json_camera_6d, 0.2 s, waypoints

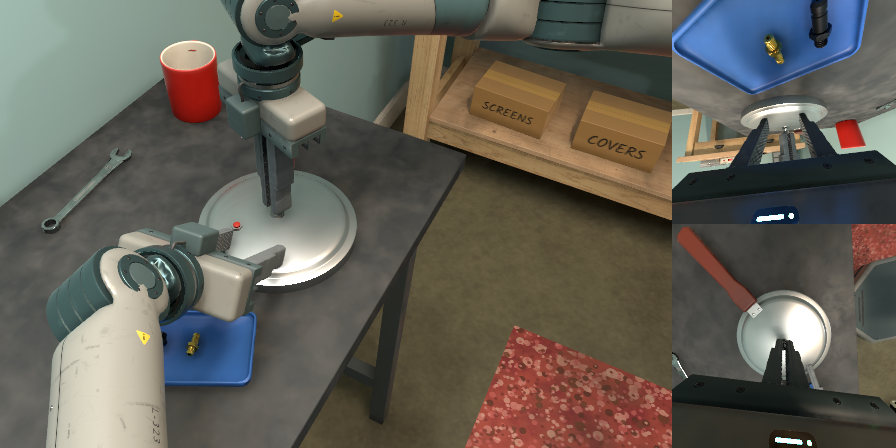R -72 -31 765, -2 68 73, 65 57 -50, 7. L -100 28 733, 29 -13 95, -93 -28 24, 57. Camera 599, 2 -68 -73
{"right": {"position": [-0.072, -0.031, 0.765], "rotation": [0.759, -0.466, 0.454, 0.650, 0.568, -0.505], "gripper": 0.007}, "left": {"position": [-0.100, 0.028, 0.733], "rotation": [-0.238, 0.950, 0.203, -0.928, -0.284, 0.242], "gripper": 0.057}}

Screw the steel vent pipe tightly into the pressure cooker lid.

{"right": {"position": [-0.072, -0.031, 0.766], "rotation": [0.758, -0.468, 0.454, 0.652, 0.565, -0.506], "gripper": 0.000}, "left": {"position": [-0.100, 0.036, 0.742], "rotation": [-0.246, 0.951, 0.188, -0.926, -0.288, 0.243], "gripper": 0.057}}
